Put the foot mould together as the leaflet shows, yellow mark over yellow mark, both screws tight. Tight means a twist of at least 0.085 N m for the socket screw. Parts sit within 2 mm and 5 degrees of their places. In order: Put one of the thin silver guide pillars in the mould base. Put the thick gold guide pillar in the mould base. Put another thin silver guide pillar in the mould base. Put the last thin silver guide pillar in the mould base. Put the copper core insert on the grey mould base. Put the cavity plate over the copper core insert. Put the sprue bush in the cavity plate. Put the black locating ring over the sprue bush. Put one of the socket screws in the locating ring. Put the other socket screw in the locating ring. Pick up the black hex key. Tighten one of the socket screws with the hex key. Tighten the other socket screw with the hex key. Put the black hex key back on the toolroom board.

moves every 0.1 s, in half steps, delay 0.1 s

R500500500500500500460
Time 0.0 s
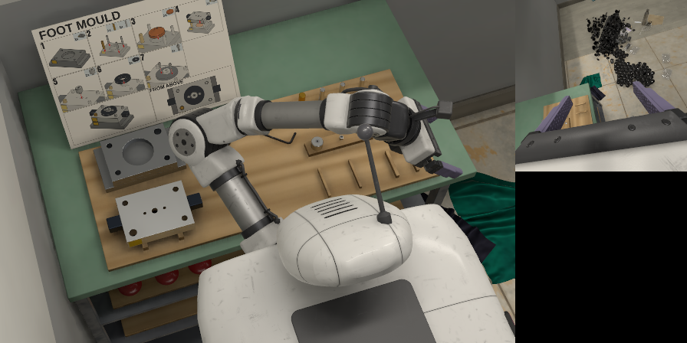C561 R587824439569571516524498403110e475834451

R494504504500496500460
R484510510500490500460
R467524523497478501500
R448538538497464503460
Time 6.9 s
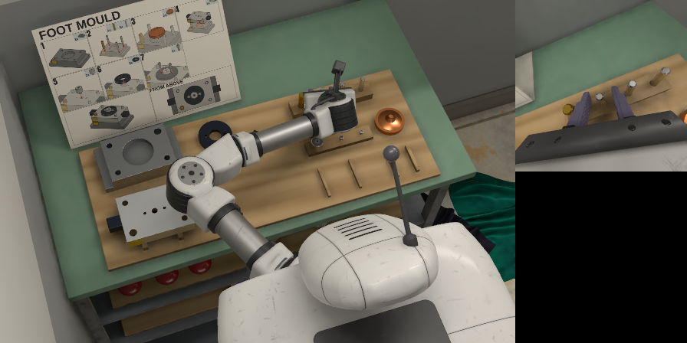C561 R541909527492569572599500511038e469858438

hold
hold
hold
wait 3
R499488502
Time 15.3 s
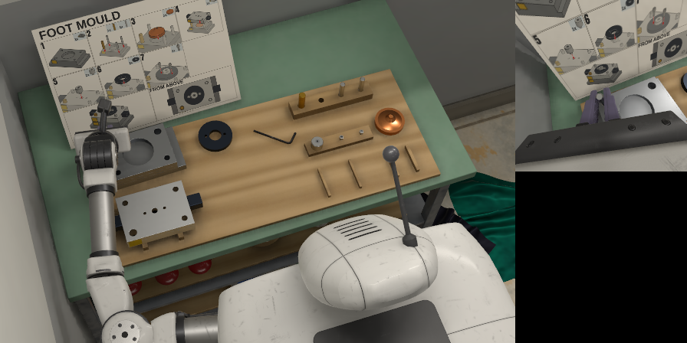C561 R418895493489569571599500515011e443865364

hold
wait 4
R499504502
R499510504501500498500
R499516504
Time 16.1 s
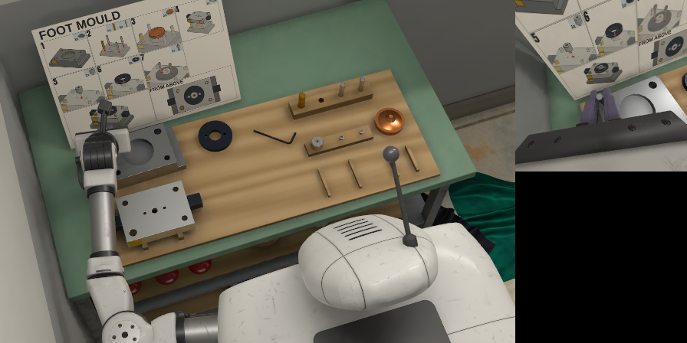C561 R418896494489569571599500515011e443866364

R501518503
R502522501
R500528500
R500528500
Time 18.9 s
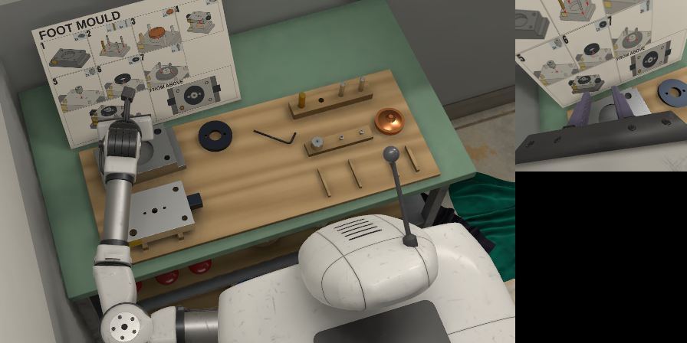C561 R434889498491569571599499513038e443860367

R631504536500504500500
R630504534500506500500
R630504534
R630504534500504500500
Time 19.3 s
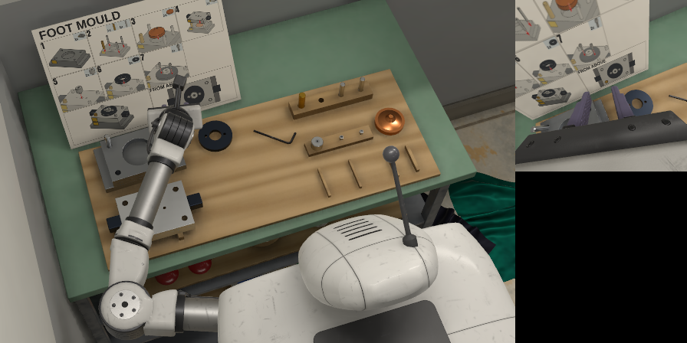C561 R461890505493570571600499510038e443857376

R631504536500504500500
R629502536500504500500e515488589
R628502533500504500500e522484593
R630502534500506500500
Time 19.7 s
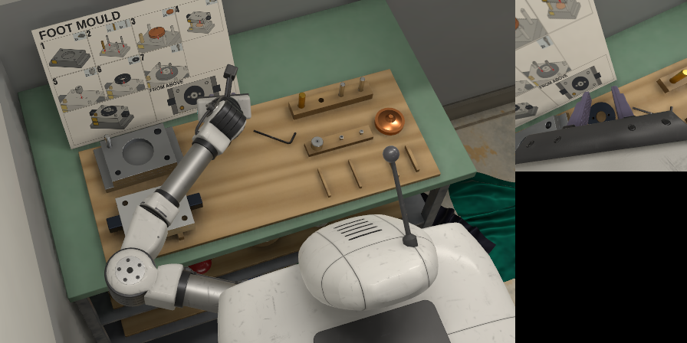C561 R487891512495570571600499507038e445855392

R630506534
R629504536500504500500
R624506532500504500500
R605516528500504500500
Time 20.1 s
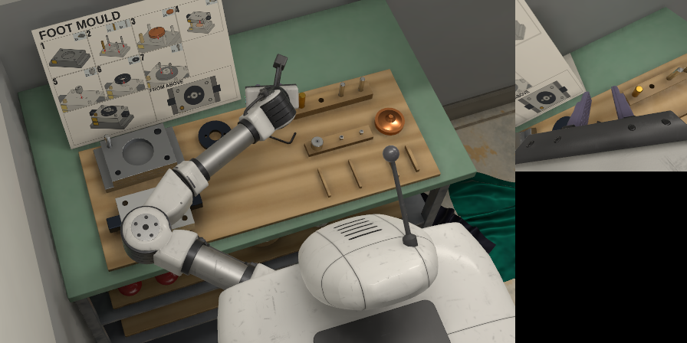C561 R513891519497570571600499504038e452853412

R580530520e538504563
R544536512500502500500e524512537
R518532504e506514513
R502520501
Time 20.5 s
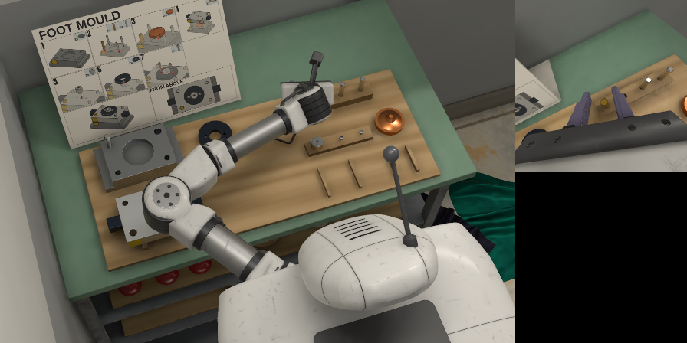C561 R530896523499570571600500502038e459854426

hold
hold
hold
hold
R498508499
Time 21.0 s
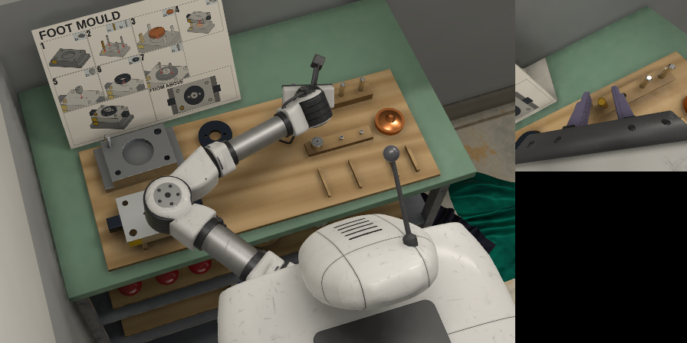C561 R530899523499570571600499502038e459856426

R498518499
R497536501
R497546501
R497540501
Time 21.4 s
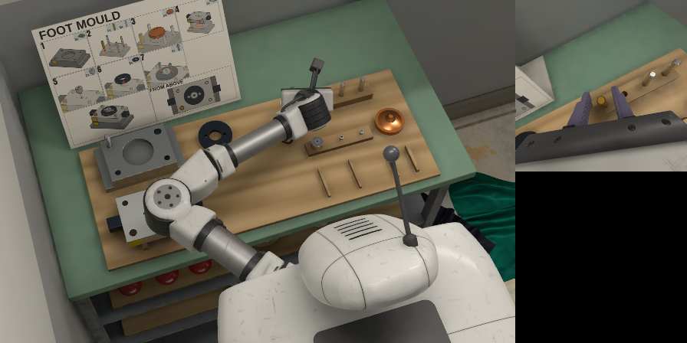C561 R530904524499570571600499502038e459858426

R497528501
R497514501
hold
hold
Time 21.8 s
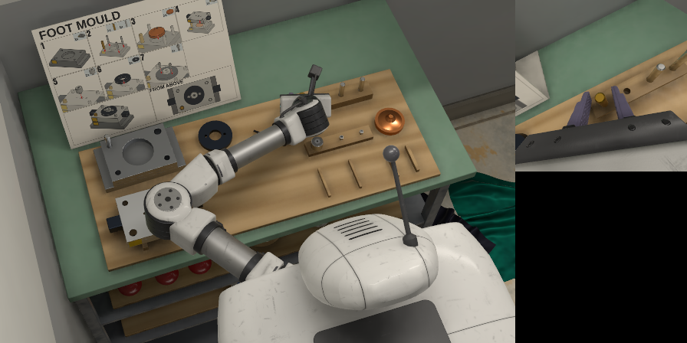C561 R529909524499570571600499502038e459862426

hold
hold
R500500500500500500462
hold
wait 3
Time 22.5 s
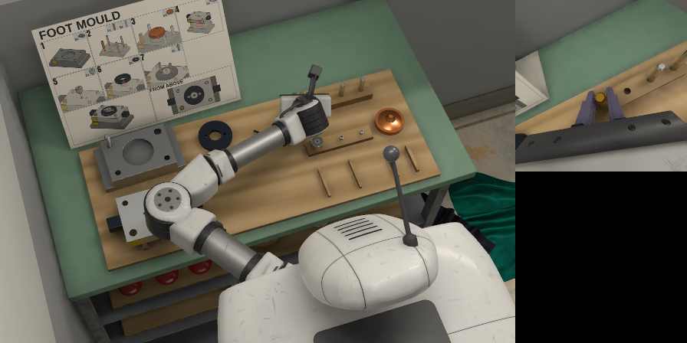C561 R529909524499570571600499502016e459862426

hold
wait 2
R500488500
R500472500
R500444500
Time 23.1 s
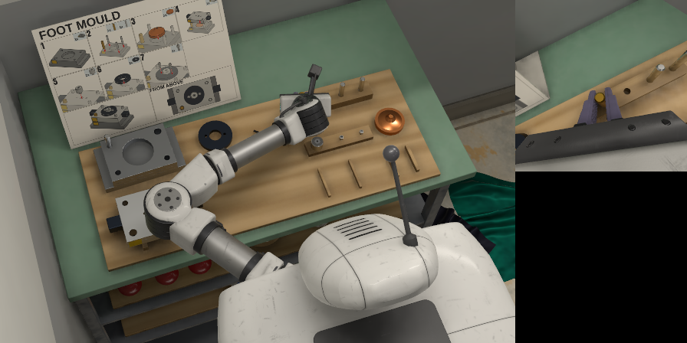C561 R529907524499570571600499502015e459861426

R496424499500498500500
R477412494500494500500e493446483
R451414490500486500500
R412438480500478500500
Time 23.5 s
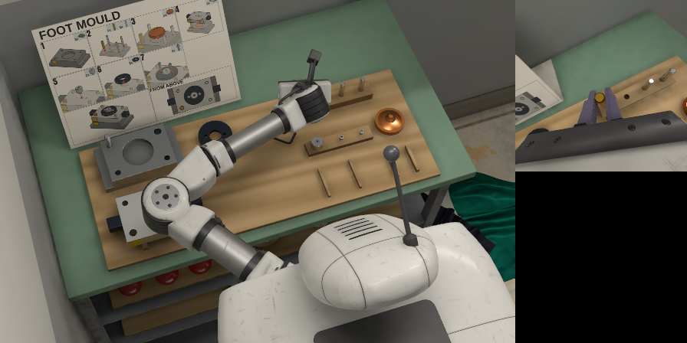C561 R526892523497570571600499505015e459854425

R385468473500470500500
R367488469500466500500
R367490469500464500500
R366492467500464500500e475490435
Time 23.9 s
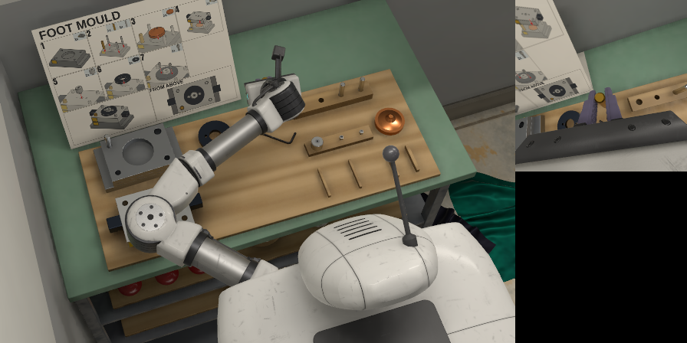C561 R503886518483570569597499525015e453849413

R366492467500464500500
R364494464499464502500
R366492465499464502500
R366492465500464500500
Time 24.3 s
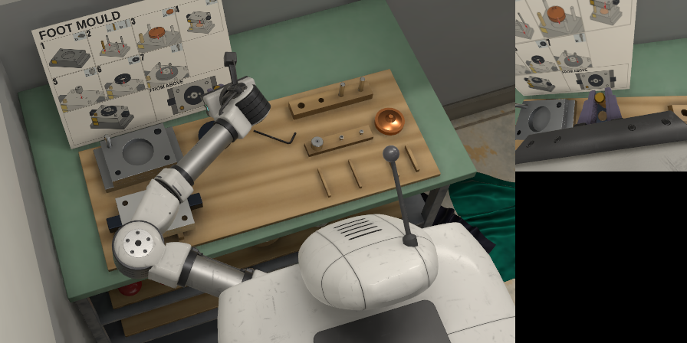C561 R477884511466570563588499548015e448848400

R368494466500464500500
R376502468500466500500
R390514470499470502500
R425538480499480502500
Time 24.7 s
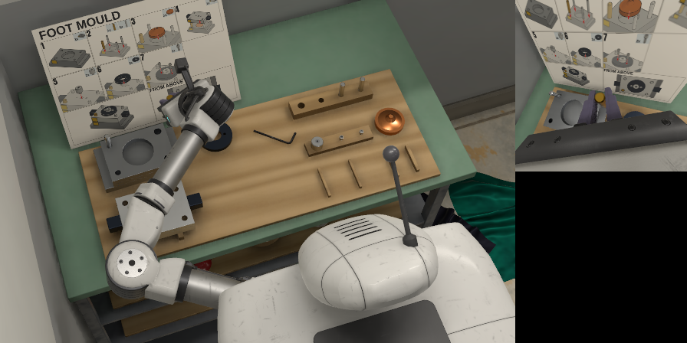C561 R451884505453570553574499567015e445848391

R461556490500488500500e496520492
R487554496
R496538499
R501518498
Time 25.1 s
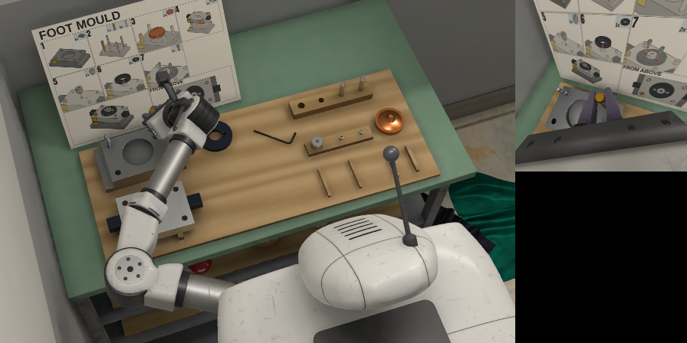C561 R443894503448570549568499573015e444852388

hold
hold
R502500501
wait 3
R502504501
R506510502501500503500
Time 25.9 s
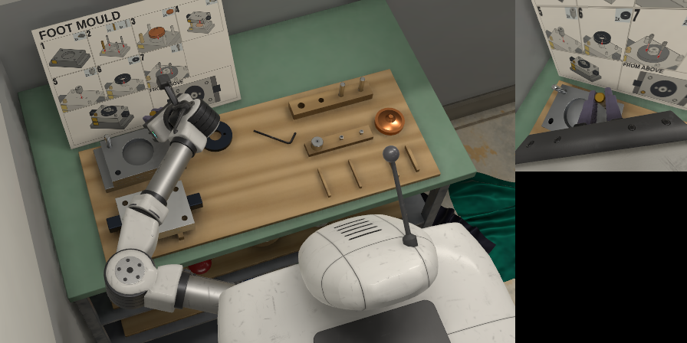C561 R443895502449570549568499573015e444853388

R506516502
R504518501
R500524500
R502530501
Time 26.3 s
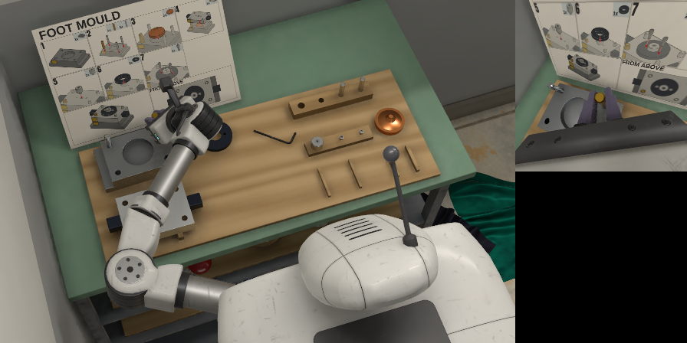C561 R444898503448569549568500573015e444855389

R499532502
R502522501
hold
hold
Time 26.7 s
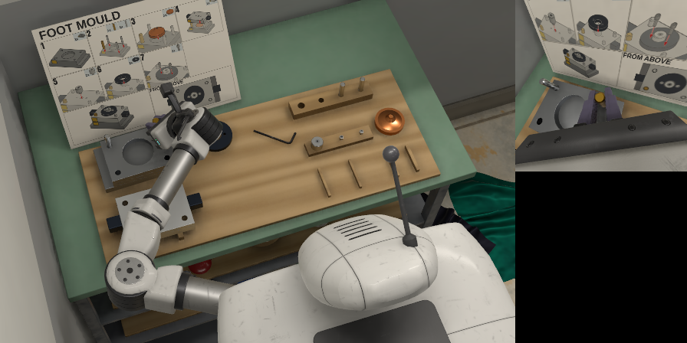C561 R444903503448570549568500573015e444858389

hold
R500502500500502500515
hold
hold
hold
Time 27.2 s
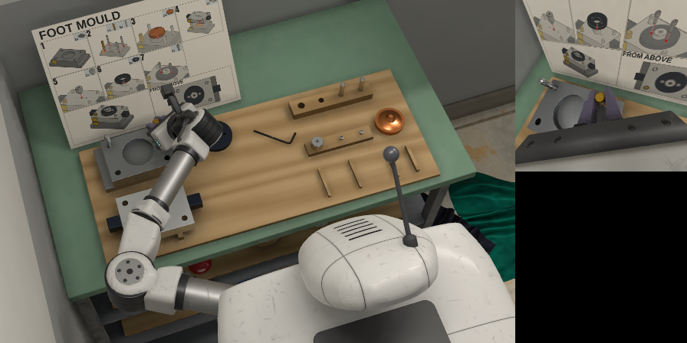C561 R444904503448569550569500573016e444858389

hold
hold
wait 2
R500488500500500500508
R502474501
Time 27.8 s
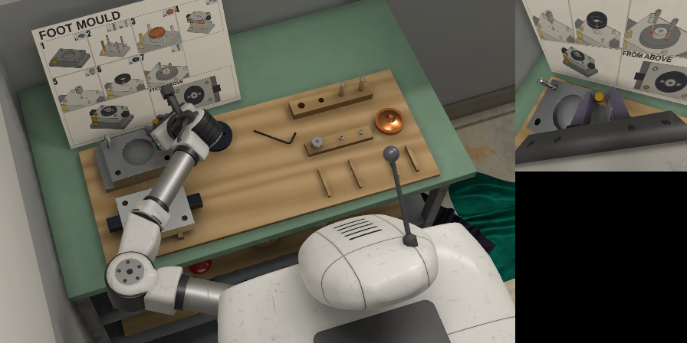C561 R444904503448569550569500572030e444858389

R504448501
R513434504501502498500
R548436514502512501500
R586456526502522501500
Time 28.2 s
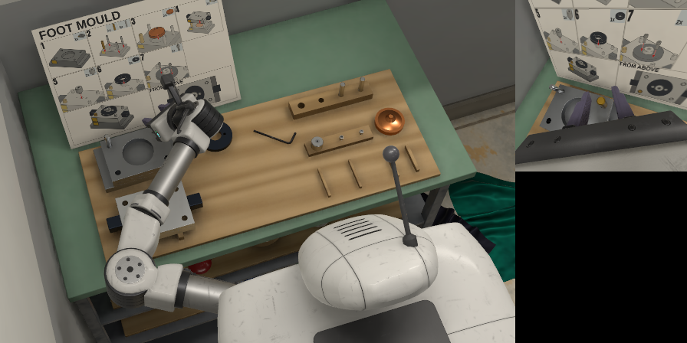C561 R445893503449569551570499572038e444854389

R615478533500528500500
R625494536500530500500e512490548
R629502538500532500500e514494553
R629504538500534500500e516500556
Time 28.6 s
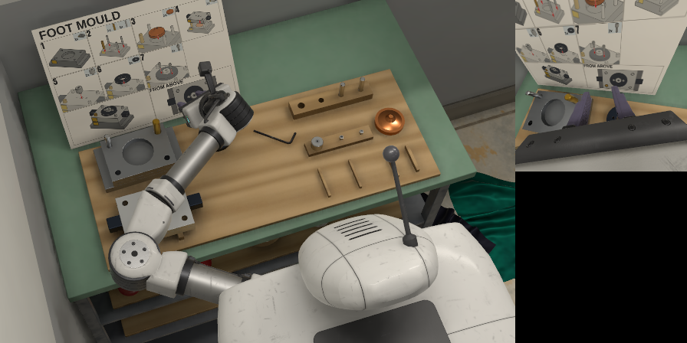C561 R468889510459569560582499557038e446851396

R631504536500534500500e519502559
R631504536502532501500e522500562
R631504536503532499500
R629502536501532498500
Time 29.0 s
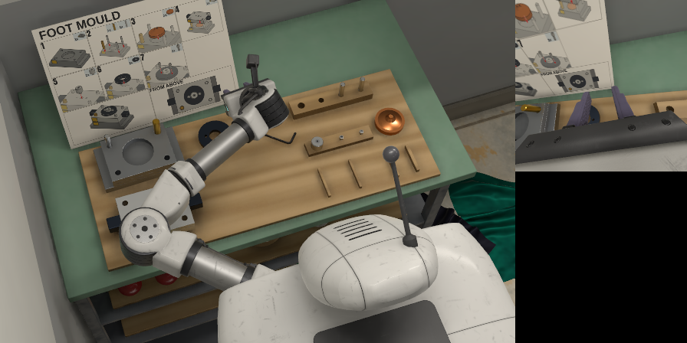C561 R495890517473568568593500537038e450850408

R630504534500532500500
R630504534500534500500
R632504534500534500500
R630502534500532500500e547500568
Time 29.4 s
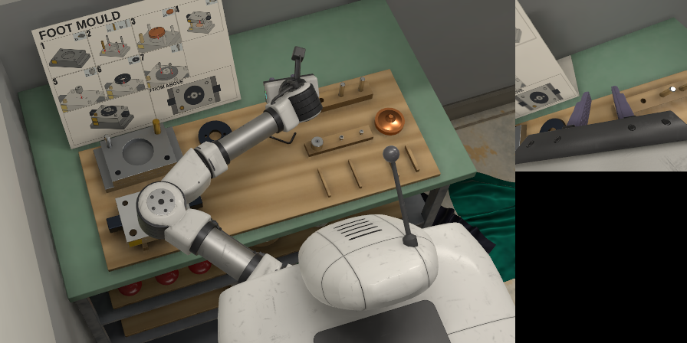C561 R521891524490568572599499515038e457852422

R630502534502532501500e554496568
R622504531503532499500
R603518525503526499500
R574532518501518498500
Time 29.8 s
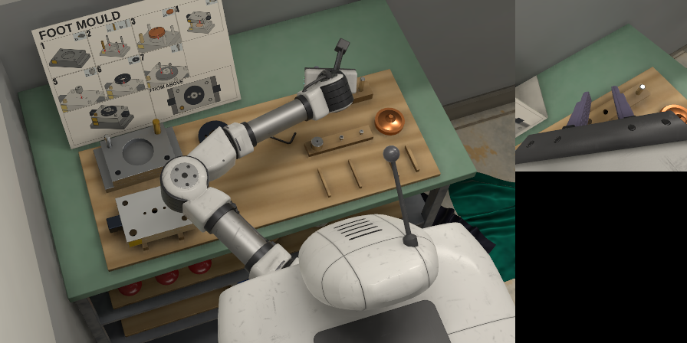C561 R546892530506568573600499493038e467852435

R541536511500510500500
R516530503
R500516500
hold
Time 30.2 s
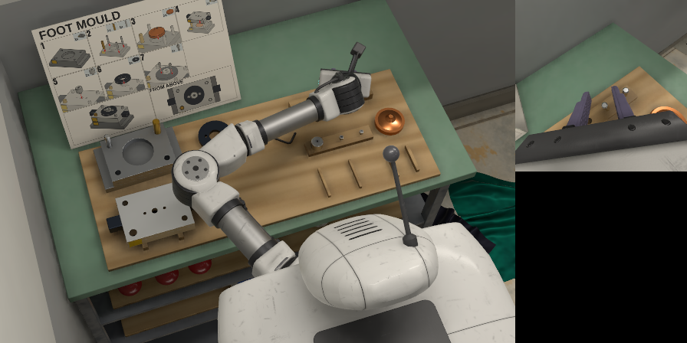C561 R554898532510568573599499487038e472856441

hold
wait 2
R501510498
R501520498
R501536496
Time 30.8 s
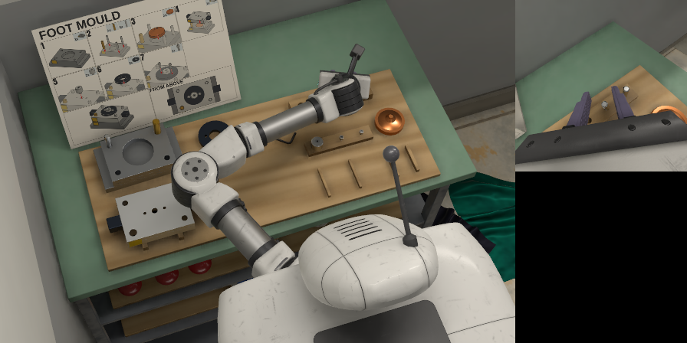C561 R554900532510568573599499487038e472857440

R499544496
R500542494
R499530496
R501514498
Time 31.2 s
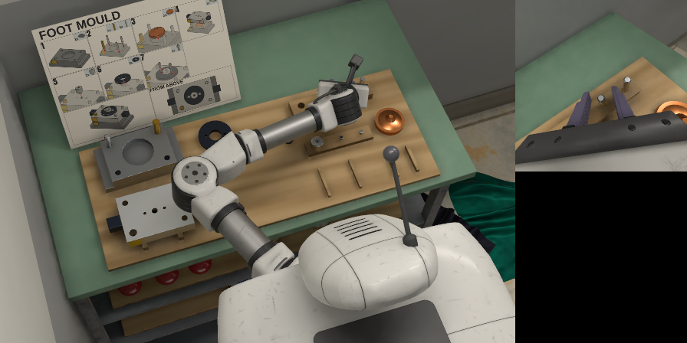C561 R554907531510568573599499487038e471862440

hold
hold
hold
R500500500500500500462
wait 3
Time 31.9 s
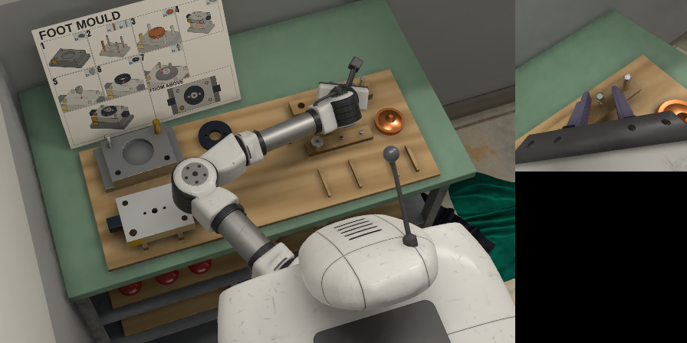C561 R554909531510568573599499487038e471863440

hold
hold
hold
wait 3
R500488500
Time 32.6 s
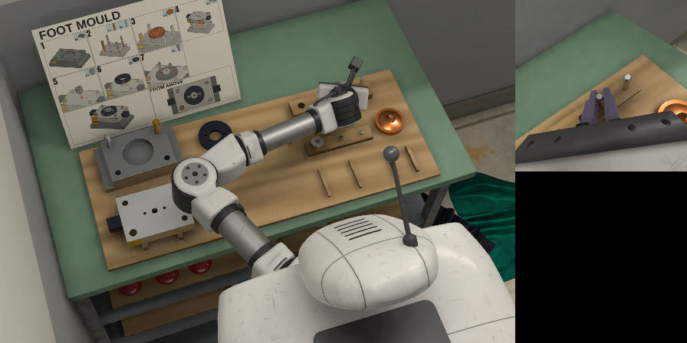C561 R554909531510568573599499487011e471863440

R500474500
R500446500e497466497
R496424499e497452495
R479410493500496500500e487444483
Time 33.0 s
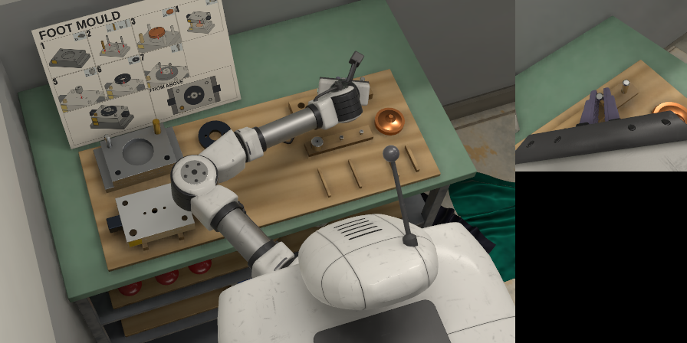C561 R554901531510568573599499487011e471860440

R455414483500490500500e474448469
R420438468500484500500e456464448
R392470457500478500500e444482431
R377490452500474500500e438492419
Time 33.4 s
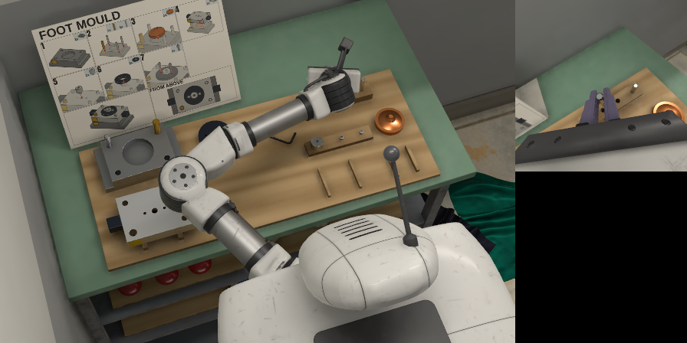C561 R542887526504568573600499495011e467850434

R373496450500472500500e440496413
R374496448500474500500e447498411
R374496448500474500500e452498409
R374496448500474500500e460498409
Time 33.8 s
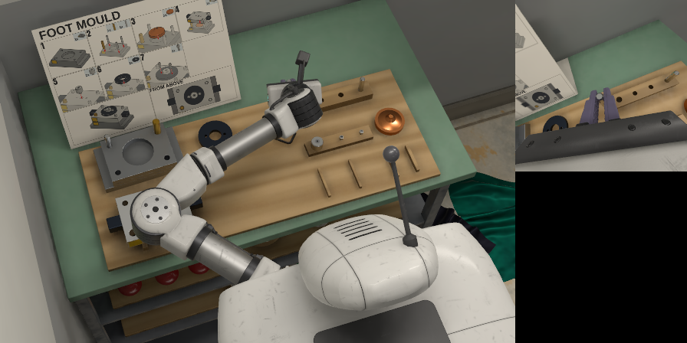C561 R517886516491567573599499513011e455849417

R374496448500472500500e463498406
R374496447500472500500
R374496447498472499500
R374496447498474499500
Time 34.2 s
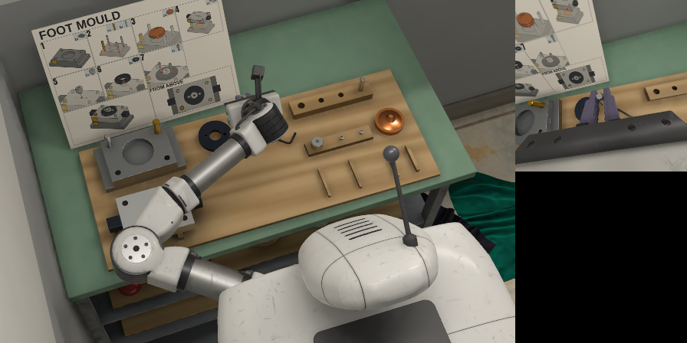C561 R492885506478567571595499531011e447849398

R374496447499474502500
R374494447499474502500
R374494447500472500500e496500421
R374496447500472500500e499500424
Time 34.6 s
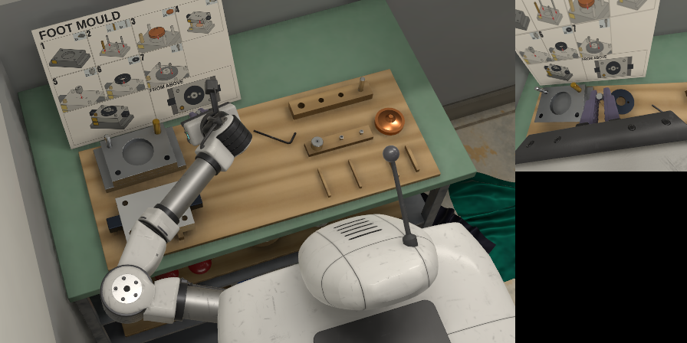C561 R467884495466568565588499548011e443851380

R374496447500474500500e503498427
R375496445500474500500
R377496445500474500500
R386506448499474502500
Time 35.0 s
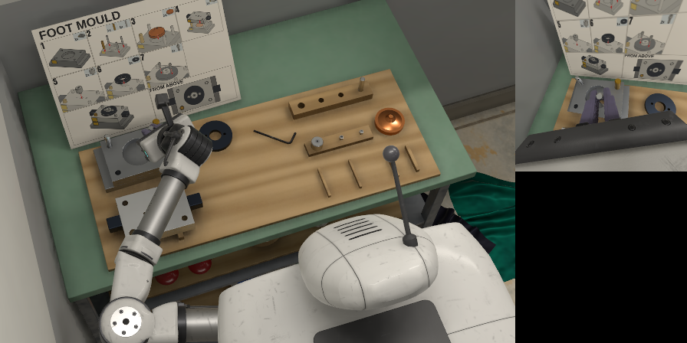C561 R441883484455568558578498563011e444851365

R399518455499478502500
R430540469499486502500
R463556484500492500500
R487554494
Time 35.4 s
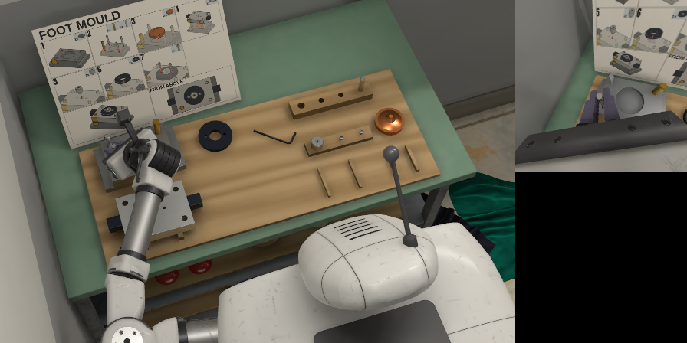C561 R423888476447568551569499572011e444854357

R498538499
R502518501
hold
hold
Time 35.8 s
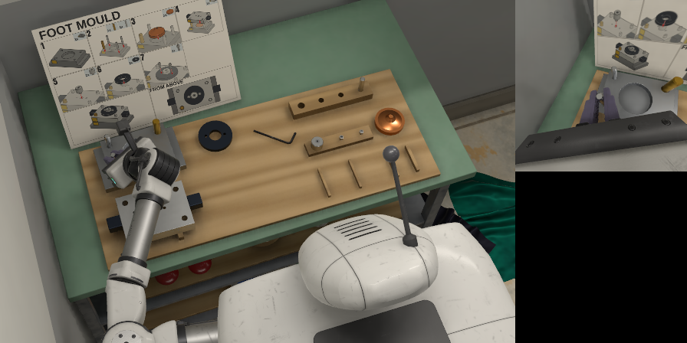C561 R423895476447568551568499573011e444859356

R500500500
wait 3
R501506498
R499512497500498500500e500502500
R499518497e500504500
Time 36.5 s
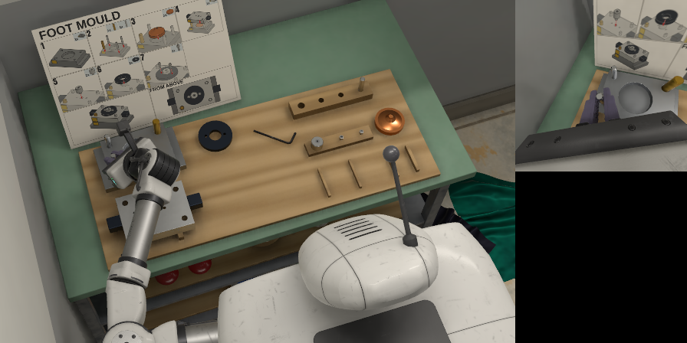C561 R423896476447568550568499573011e444859356

R500518500e500502500
R500524500
R500528500
R500528500
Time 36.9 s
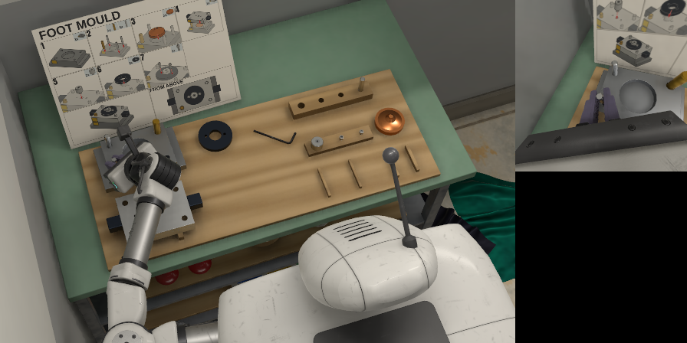C561 R422900476446568550568499574011e444860356

R500524500
hold
R501504498
hold
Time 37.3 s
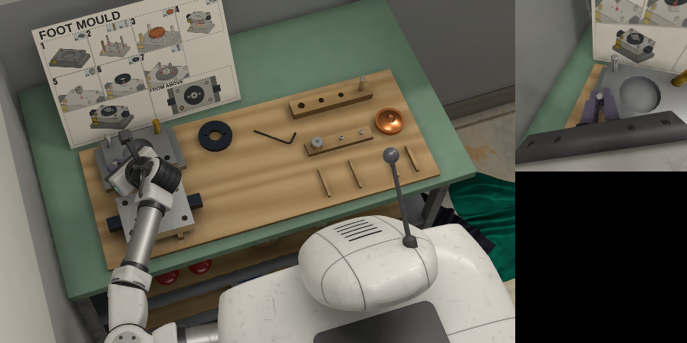C561 R422904476446568550568499574011e444863356

hold
hold
R500504500498500499519
hold
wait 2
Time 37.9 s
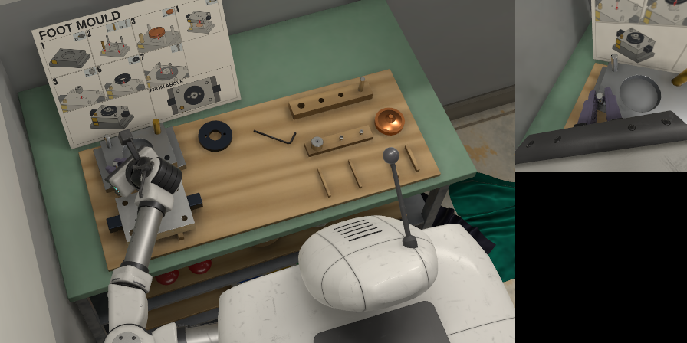C561 R423904475446568550568499574022e444863356

hold
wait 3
R500488500500500500508
R500474500
R504448501
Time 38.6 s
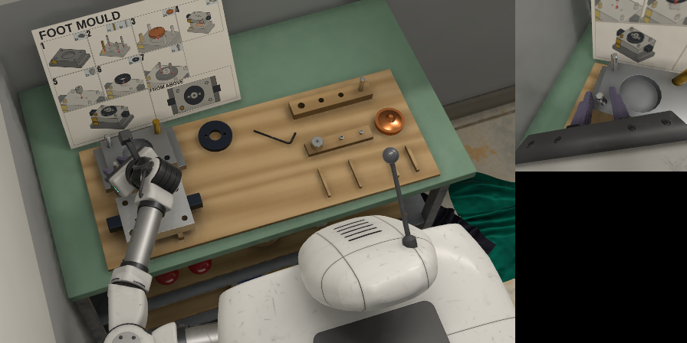C561 R422904475446568550568499574030e444863356

R515432505500502500500
R548436522500510500500
R583456537500518500500
R610480549500524500500e495480542
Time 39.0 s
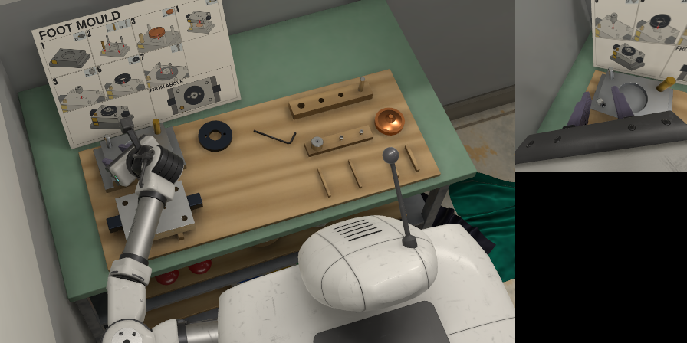C561 R426892477447568551569499572038e444856358

R619494553500526500500
R623500555500526500500
R623504555500526500500
R624502553502526501500
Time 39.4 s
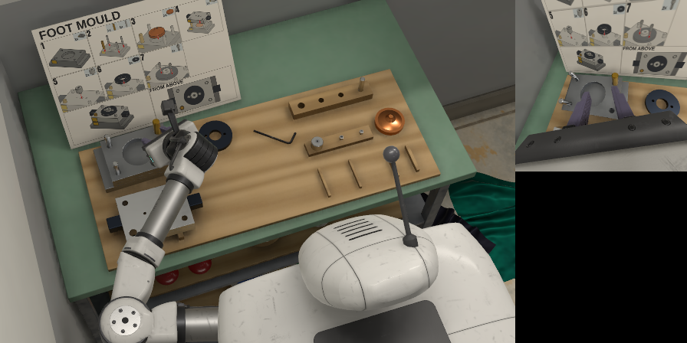C561 R449890487457568559581500559038e443854368

R624502553503526499500e502498577
R624502553501526498500e508490585
R626502553500526500500
R626502552500526500500
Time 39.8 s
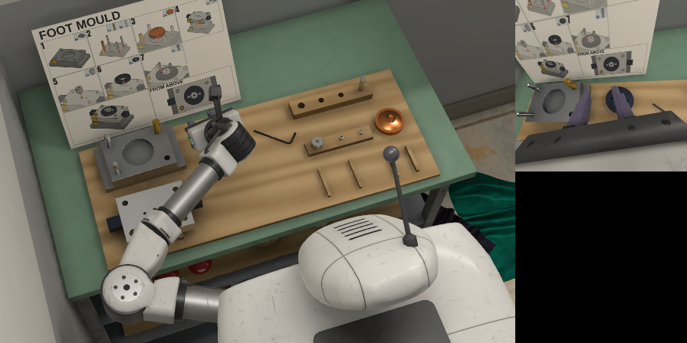C561 R474890498468567567590499544038e443853383

R624502551500526500500
R624502553500526500500
R624502551500526500500e531496592
R624502551501526498500e539496593
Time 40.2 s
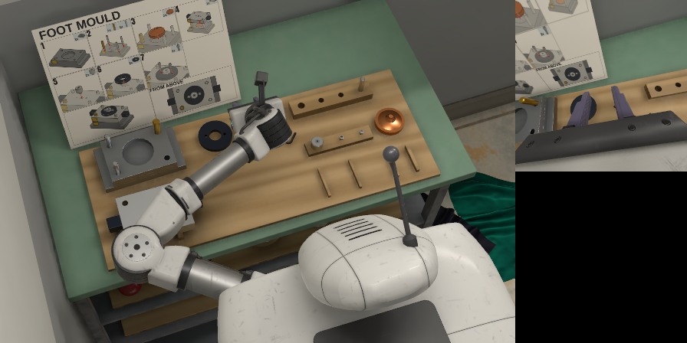C561 R500890508480567571596500527038e448853402

R624502551501526498500
R624502551503526499500
R624502551502526501500
R625500549502526501500
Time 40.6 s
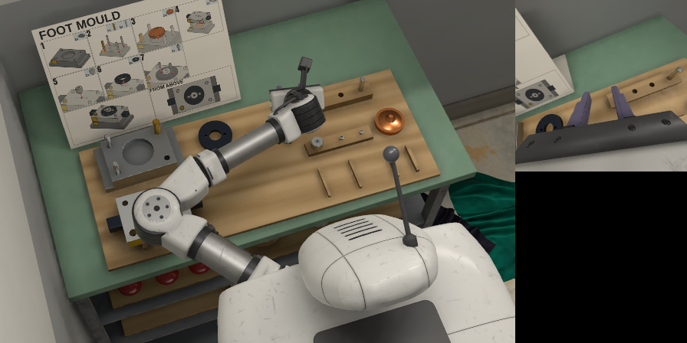C561 R525891519494567574600499510038e456853421

R625500549500526500500e564498580
R623502548500526500500e568498575
R619504547500526500500e570502569
R599516538501522498500e560516555
